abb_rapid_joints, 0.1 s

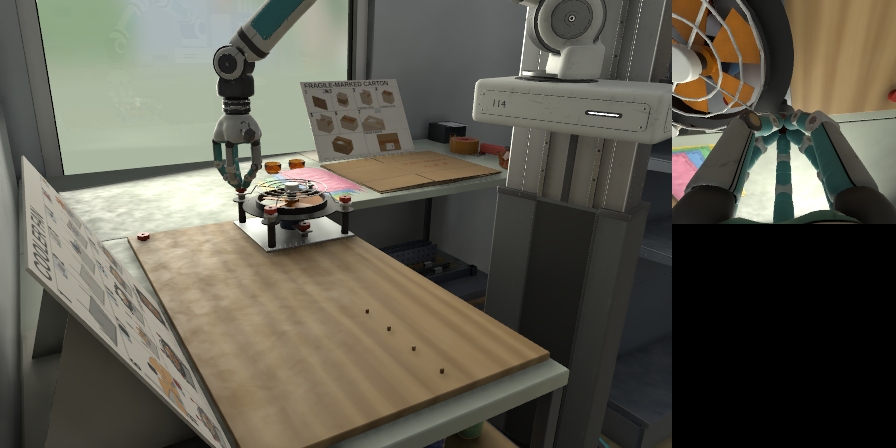R joints 56 56 78 0 46 19, 418 -522 937, 0 0 -100, 26 -96 0, 11, tips 0 -15 147, 14 -5 146, 6 9 145, -9 11 146, -14 -4 147. Torso joints 809. Base. Camera 1072 446 1243, -66 -67 -33, -71 70 1
MoveAbsJ [55.6,55.8,78.3,0.1,45.8,19.0], vmax, fine, tool0;
g_MoveTo 10.6;
Set_thumb [0.0,-14.5,146.8];
Set_index [13.5,-4.9,146.4];
Set_middle [6.4,9.0,145.4];
Set_ring [-8.9,11.2,146.4];
Set_little [-14.2,-3.9,146.7];
Set_torso [808.8];
Set_base [0.0,0.0,0.0];

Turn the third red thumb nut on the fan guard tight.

MoveAbsJ [55.5,56.4,78.1,0.0,45.6,46.9], vmax, fine, tool0;
g_MoveTo 18.4;
Set_thumb [0.0,-14.3,146.8];
Set_index [13.1,-4.5,146.4];
Set_middle [11.1,19.3,150.4];
Set_ring [-8.1,11.0,146.4];
Set_little [-13.4,-4.5,146.2];
Set_base [0.0,0.1,0.0];
